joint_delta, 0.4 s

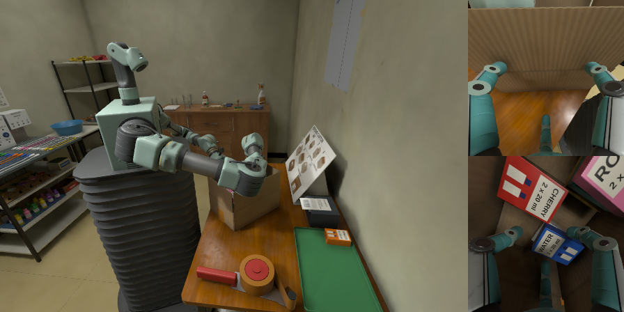R joints 70 25 -82 100 -145 113 106, 476 -87 74, 0 0 -100, -35 94 0, 79, tips 0 -50 147, 41 22 147, -40 22 147. L joints 33 43 -62 129 -142 50 -74, 382 3 101, 26 -81 -53, -74 -52 43, 135, tips 0 75 147, 66 -38 146, -65 -38 147. Torso joints 348. Base. Camera 182 -881 662, 23 87 -44, 96 -27 -3

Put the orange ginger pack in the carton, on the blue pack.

R607539532568567595480501t500502500i501500500m499501500 L500500500500499500500501t500500500i500499500m500500500 B500500500
